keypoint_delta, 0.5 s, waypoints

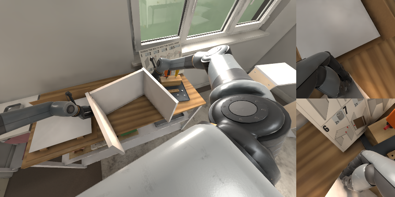R -13 624 587, -75 60 -29, 41 76 50, 0, tips 16 50 121, 24 57 126, 6 55 126, -14 59 121. L -363 630 347, 58 60 55, 64 -76 16, 0, tips 16 -45 119, 24 -52 125, 6 -49 125, -13 -47 121. Base. Head -29 55. Camera 1516, 0 82 57, 100 0 0

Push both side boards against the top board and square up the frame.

R486503492499495495502502499t501499501i499490497m500495497r500500500 L515501512503497499503498500t501506503i499507497m500505499r500500500 B500500500
